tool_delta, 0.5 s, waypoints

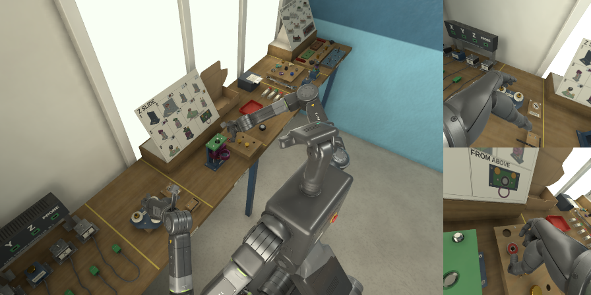R 24 1086 1052, -19 98 -3, -23 -1 97, 28, tips 16 17 108, 16 77 109, 6 44 74, -10 40 65, -22 39 59. L -248 931 578, 4 64 76, 100 0 -5, 96, tips 15 12 123, 21 -106 124, 4 -106 125, -13 -107 122, -28 -104 102. Base. Camera 1145, -1 74 67, 100 2 0

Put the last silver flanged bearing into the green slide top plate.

R497499517500500500501t500499499i500500499m500499500r500500500l500500500 L500500500500500500500 B500500500
